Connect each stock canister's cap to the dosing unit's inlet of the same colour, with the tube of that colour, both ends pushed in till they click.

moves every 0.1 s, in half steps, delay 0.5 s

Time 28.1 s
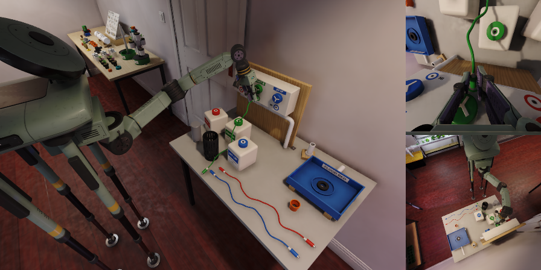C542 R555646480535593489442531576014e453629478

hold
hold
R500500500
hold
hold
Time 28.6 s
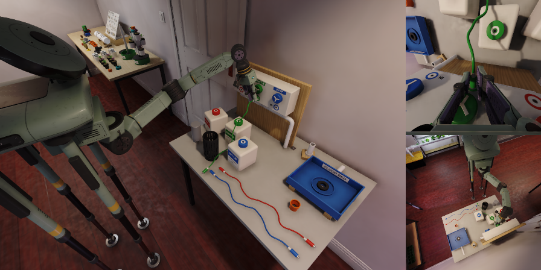C542 R555646480535593489443531576014e453628479

hold
hold
R500502500500500500510
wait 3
R496490499
R490474499
R477456492502500501500
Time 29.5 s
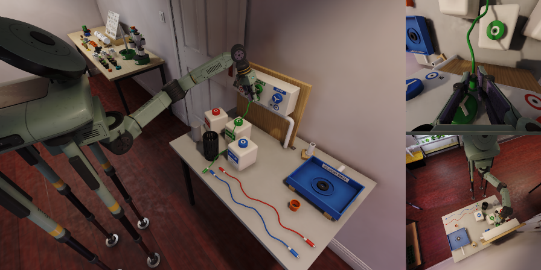C542 R555646480535593489442531576021e453629479

R459444478506500502500
R442458460512498502500
R428496443520498502500
R423532433527500502500e437498544
R420554429528500503500e439496539
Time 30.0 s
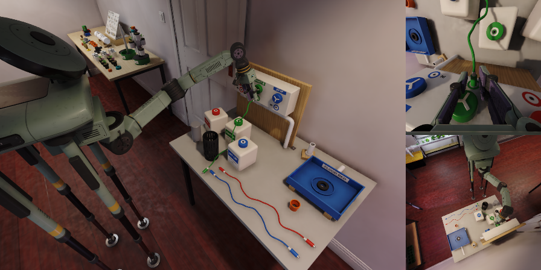C542 R553642479534593489442530576024e452626479

R423562428525500502500e450502530
R427566421518502497500
R434564413509502497500
R437556403503500497500
R441548398497498497500
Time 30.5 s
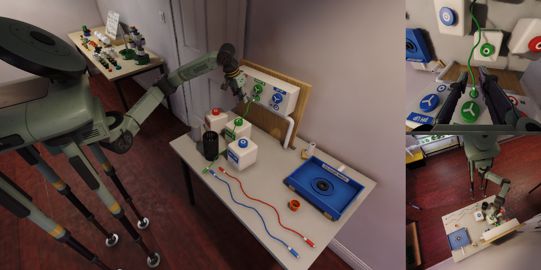C542 R535642465534594508441514580024e438624489

R442546395491498497500
R443546397487498500500e523526495
R441548398484498503500e525526494
R435554409483496507507e523528493
R428568432484494516500
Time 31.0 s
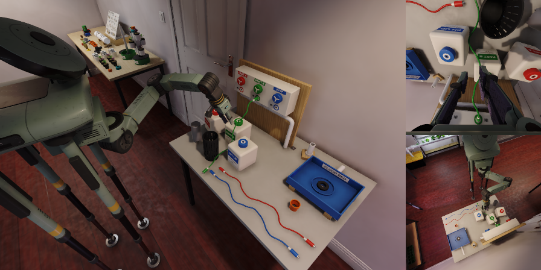C542 R517657441538591517441509581024e432626493

R425584458487494521513
R435590491492494523500
R448588510497496522507
R467578512499498516500
R481568506501500509510
